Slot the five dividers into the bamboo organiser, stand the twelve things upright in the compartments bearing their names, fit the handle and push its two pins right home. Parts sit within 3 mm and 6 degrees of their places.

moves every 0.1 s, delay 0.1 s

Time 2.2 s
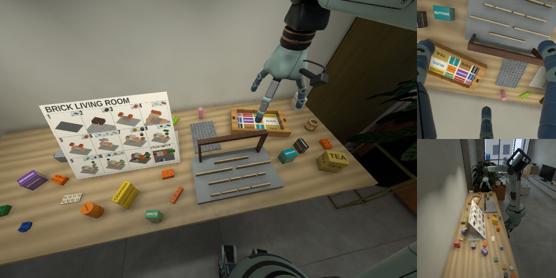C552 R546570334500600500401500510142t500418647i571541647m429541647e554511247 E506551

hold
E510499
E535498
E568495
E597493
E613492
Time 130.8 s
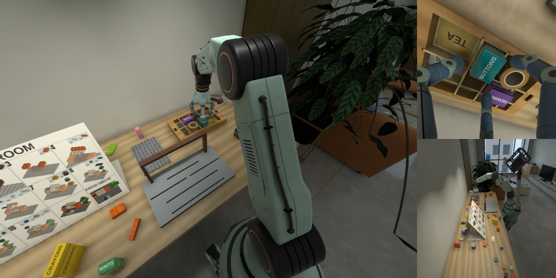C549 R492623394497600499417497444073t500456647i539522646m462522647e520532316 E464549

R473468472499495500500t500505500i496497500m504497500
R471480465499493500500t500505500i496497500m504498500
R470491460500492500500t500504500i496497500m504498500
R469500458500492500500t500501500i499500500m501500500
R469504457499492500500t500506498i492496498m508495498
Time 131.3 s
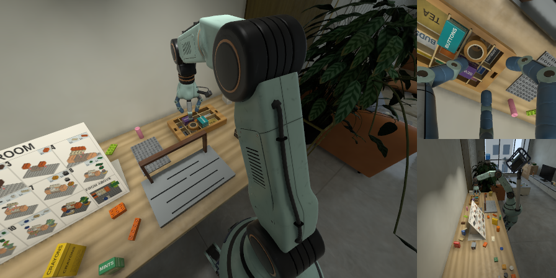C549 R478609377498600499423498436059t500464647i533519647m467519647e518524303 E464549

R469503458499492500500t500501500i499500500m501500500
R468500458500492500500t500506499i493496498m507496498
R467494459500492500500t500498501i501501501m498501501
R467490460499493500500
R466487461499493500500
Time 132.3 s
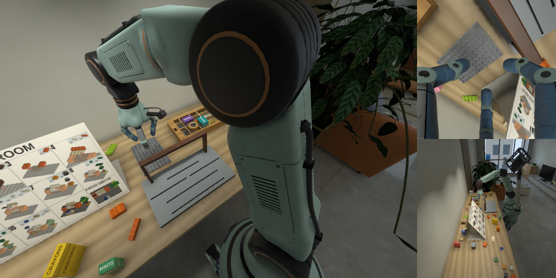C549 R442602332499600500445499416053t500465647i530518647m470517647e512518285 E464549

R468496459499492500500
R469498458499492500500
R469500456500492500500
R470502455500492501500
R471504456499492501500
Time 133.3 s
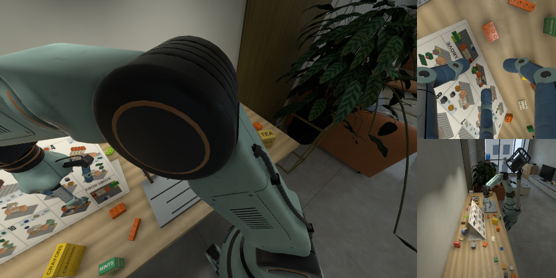C549 R409604284500600500473500404053t500465647i530518647m470517647e494524274 E464549

R478516455500492501500
R478518456500493500500
R478518456499493500500
R478519455499492501500
R478518456500492501500
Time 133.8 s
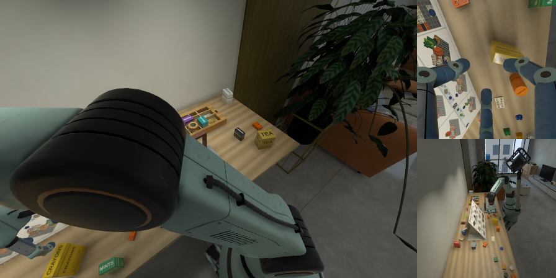C549 R397613259501600500488500401053t500465647i530518647m470517647e481533265 E464549

R478518456500493501500
R479518457500493500500
R480516460500493500500
R484513467499494501500
R490509478499496501500
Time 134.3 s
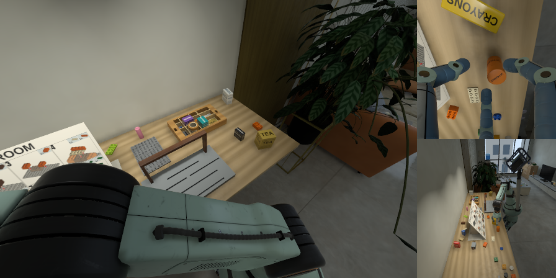C549 R385622235501600500502500400053t500465647i530518647m470517647e468546252 E464549

R495504489
hold
hold
R500500501
hold
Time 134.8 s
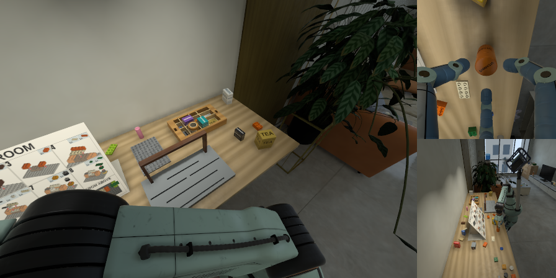C549 R382625229500600500506500400054t500465647i530518647m470517647e466550249 E464549

hold
R500508500
R500516499
R500519500
R500516500
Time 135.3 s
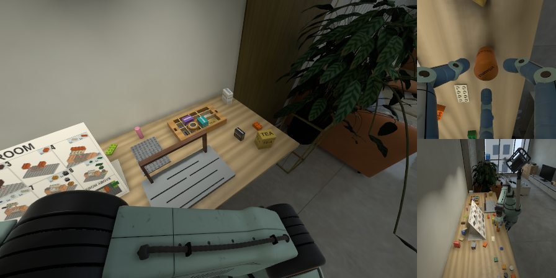C549 R382629229500600500506500400054t500465647i530518647m470517647e465551249 E464549

R500509500
hold
hold
Rt500505500i496497500m504498500
hold
Rt500505500i496497500m505498500
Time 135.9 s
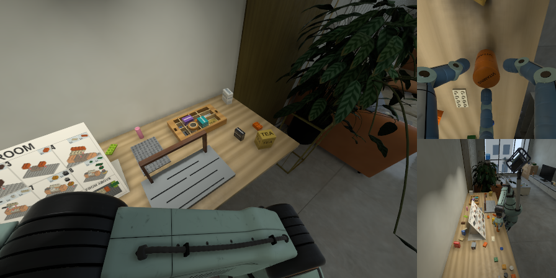C549 R382633229500600500505500400052t500466647i529517647m470517647e465552249 E464549

Rt500505500i496497500m504498500
Rt500505500i496498500m504497500
Rt500505500i495498500m504497500
Rt500505500i495498500m504497500
Rt500501500i499500500m505498500
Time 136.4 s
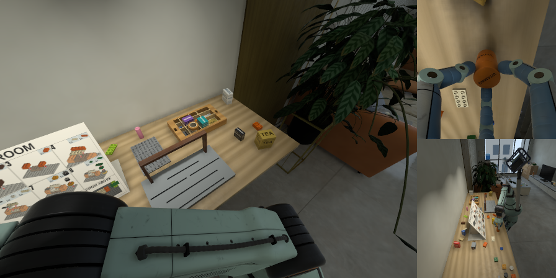C549 R382633229500600500505500400037t500475647i523513647m477513647e465552249 E464549

Rt500502499i497498499m503498499
Rt500506498i492495497m507496497
Rt500508497i489493495m509495495
Rt500506497i492495496m507496496
Rm507496497
Rt500506498i492495497
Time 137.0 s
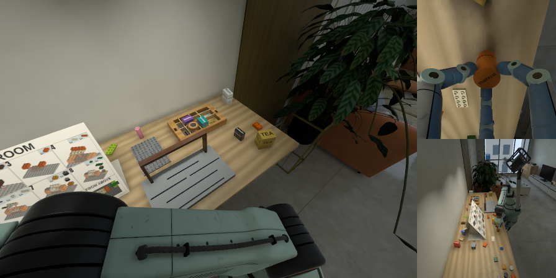C549 R382633229500600500505500400033t500476646i522512646m478512646e465552249 E464549

hold
Rm508496497
Ri491495496
R500498500t500507497
R500488500m509495497
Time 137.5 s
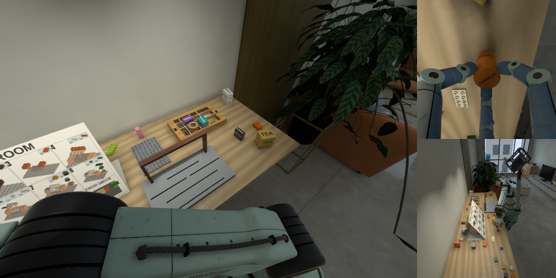C549 R382633229500600500505500400033t500476646i522513646m478512646e465552249 E464549

R501475501i491494496
R504462506
R507455513500501500500i490494496
R512460524501505500500t500508497m510495496
R517468534501510500500i489493495
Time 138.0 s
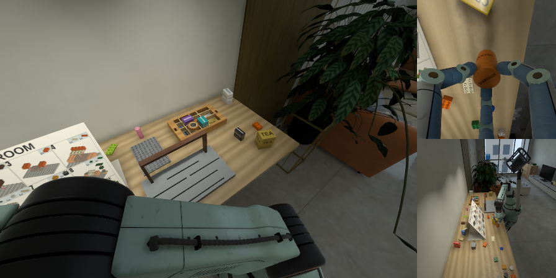C549 R384615233499600500504500400033t500476646i521512646m479512646e468547251 E464549

R522478542500512500500
R524486546500512499500
R524491547500511499500
R524492546500511499500
R525492547500512499500
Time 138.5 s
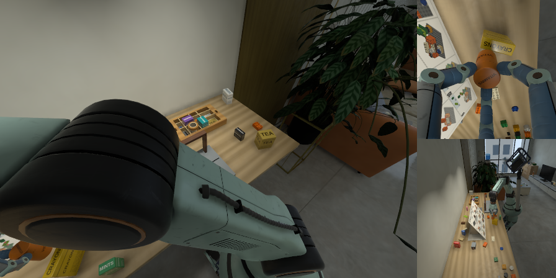C549 R396606257500600500482500402033t500476646i521512646m479512646e481532262 E464549

R525492548500512500500
R524493547501511500500
R524493547501511499500
R524493546500511499500
R525493546500512499500
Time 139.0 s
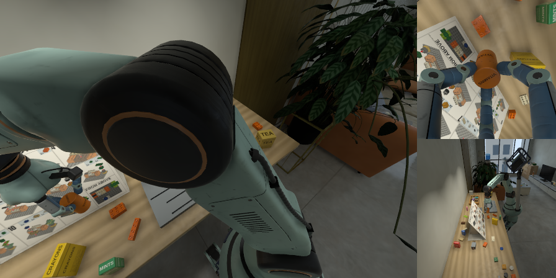C549 R410602283500600500461499408033t500476646i521512646m479512646e494524272 E464549

R526495546501512499500
R527496547501511499500
R527498545501511500500
R528499546500512500500
R529500545500511499500
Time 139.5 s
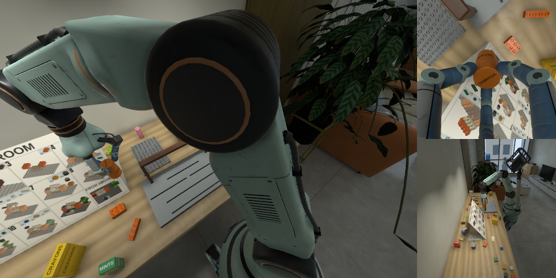C549 R425600309500600500442499419033t500476646i521512646m479512646e504520279 E464549

R529502544501511499500
R529503544501512500500
R531504544501512500500
R531506543501511499500
R531506542500511499500
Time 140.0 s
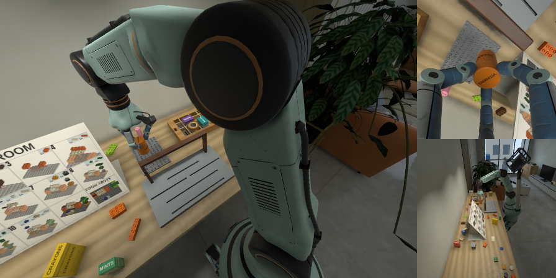C549 R441601333500600499425499434033t500476646i521512646m479512646e511519285 E464549

R531506543500511500500
R531506543501511500500
R531506543501512499500
R531506543501512499500
R530506543501511500500m510494495
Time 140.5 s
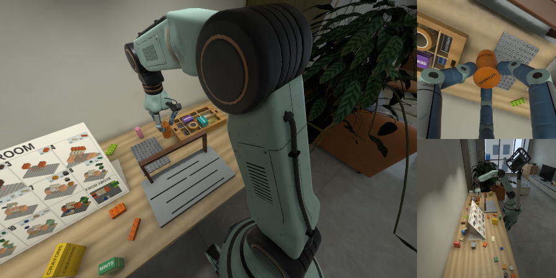C549 R458605357500600499413500452033t500476646i521512646m479512646e514521293 E464549

R531506543500511500500
R531506542500511499500
R531506543501511499500
R531506543501512500500
R531506544501512500500
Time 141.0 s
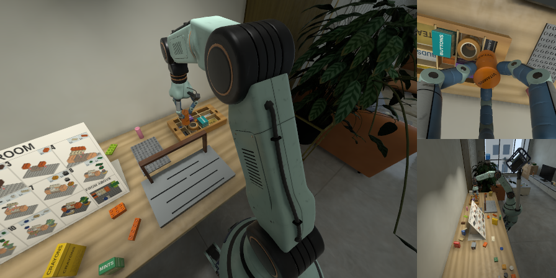C549 R476608381500600499404500471033t500476646i522512646m479512646e516526305 E464549

R526507544501511500500
R519508543500511500500
R509507536500509499500
R501506525501506499500
R499503513
